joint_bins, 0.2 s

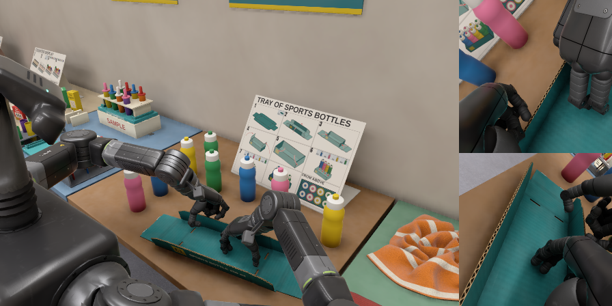R joints 64 40 -63 100 91 -70 -41, 445 -85 16, 1 0 -100, -1 100 0, 74, tips 14 0 124, 24 92 125, 7 88 124, -10 40 63, -21 40 56. L joints 86 31 -88 111 56 -77 64, 463 42 47, -14 4 -99, -94 31 14, 29, tips 16 -16 107, 17 -75 105, 6 -44 74, -10 -40 66, -21 -39 60. Torso joints 243. Base. Camera -103 -510 699, 68 56 -48, 61 -79 -4

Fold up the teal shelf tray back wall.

128 128 128 128 128 128 128 158 128 128 128 128 128 128 128 128 128 128 128 128 128 128 128 123 128 125 138 121 125 137 44 128 128 128 128 127 129 128 128 128 128 128 128 128 128 128 128 128 128 128
